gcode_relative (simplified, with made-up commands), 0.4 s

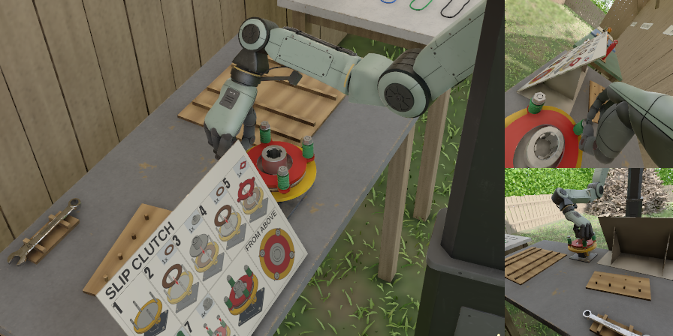R 115 575 144, 0 0 -100, -95 31 0, 4, tips 22 39 128, 25 72 131, 8 53 82, -13 49 74. Base. Camera -866 82 1149, 66 31 -69, 37 -93 -6

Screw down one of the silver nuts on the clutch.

G91 G1 X2.4 Y-0.1 Z-0.2 A-0.2 B0.1 C-32.6 S0.0
M100 (thumb) 0.1 1.6 -1.4
M100 (index) 0.4 -1.6 -2.3
M100 (middle) 0.0 0.6 -4.0
M100 (ring) 0.0 1.1 -2.7
